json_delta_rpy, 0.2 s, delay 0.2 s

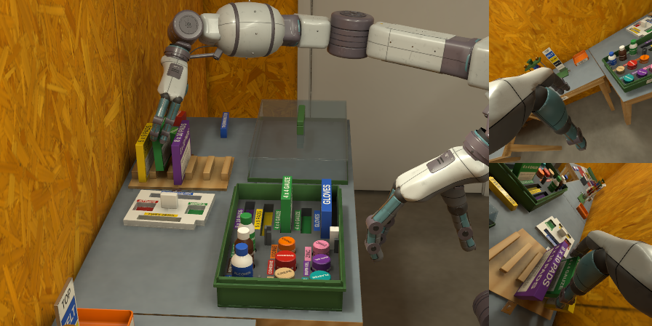R 982 -320 136, 31 -4 -95, 12 99 0, 107, tips 22 -7 154, 29 118 157, 6 121 154. L 543 500 273, 0 0 -100, -100 0 0, 119, tips 21 14 152, 30 -130 154, 6 -130 154. Base. Camera 848 1505 913, -3 -90 -44, -100 5 -2

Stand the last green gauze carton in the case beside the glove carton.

{"right": {"grip": 0.77}}
